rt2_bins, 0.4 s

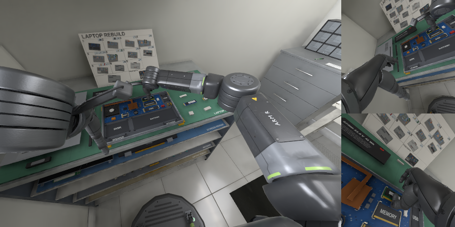R 671 5 27, 11 2 -99, 98 18 11, 22, tips 18 21 108, 17 72 107, 6 44 74, -10 40 66, -22 39 60. L 343 142 171, 0 0 -100, -91 -42 0, 96, tips 15 12 123, 21 -106 124, 4 -106 125, -13 -107 122, -28 -104 102. Base. Head -11 41. Camera 137 -16 456, 65 -15 -75, -20 -98 3

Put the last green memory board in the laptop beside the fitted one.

0 127 128 146 128 128 128 197 127 129 126 128 128 128 128 128 128 128 128 128 128 128 128 127 128 128 128 128 128 0 128 128 128 128 128 128 128 128 128 128 128 128 128 128 128 128 128 128 128 128
